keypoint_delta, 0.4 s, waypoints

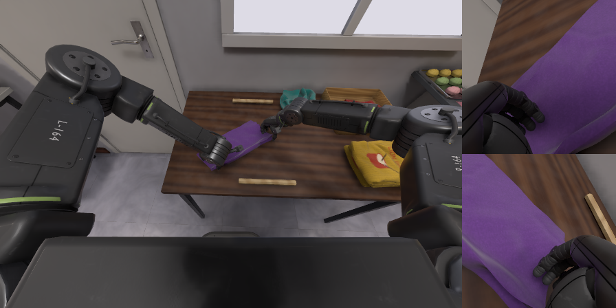R 170 549 442, 9 99 -12, -58 15 80, 49, tips 13 9 104, 18 70 106, 3 70 105, -11 70 102, -23 71 92. L -65 549 301, 7 99 -13, 50 -15 -85, 48, tips 12 -9 104, 18 -70 105, 3 -70 105, -10 -70 102, -23 -72 91. Base. Head 0 58. Camera 1336, 0 85 53, 100 0 0

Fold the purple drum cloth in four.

R520497471502492486513501481t500500500i500500500m500499500r500499500l500500500 L523495470496494486512501483t500501500i500500500m500500500r500500500l500501500 B500500500 E500500
